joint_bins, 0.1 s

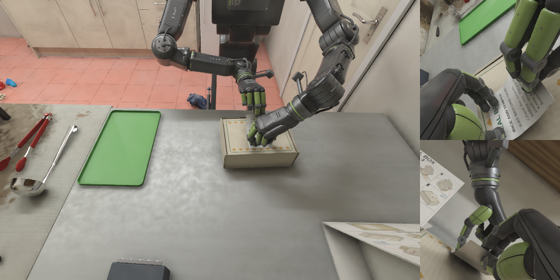R joints 53 19 -95 103 -38 -79 97, 527 32 127, 78 11 -62, 61 10 79, 0, tips 14 42 124, 23 53 125, 5 52 125, -10 43 56, -22 41 51. L joints 69 13 -62 47 91 -70 -59, 604 43 99, 0 -1 -100, -13 99 -1, 29, tips 15 -25 124, 24 -69 125, 6 -68 125, -10 -40 66, -21 -39 60. Torso joints 444. Base. Camera 1011 -104 588, -63 -3 -77, -5 100 1

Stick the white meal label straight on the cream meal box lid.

128 128 128 128 128 128 128 0 128 128 128 128 128 128 128 128 128 128 128 128 128 128 128 128 128 128 128 128 128 128 76 128 128 128 128 128 128 128 128 128 128 128 128 128 128 128 128 128 128 128
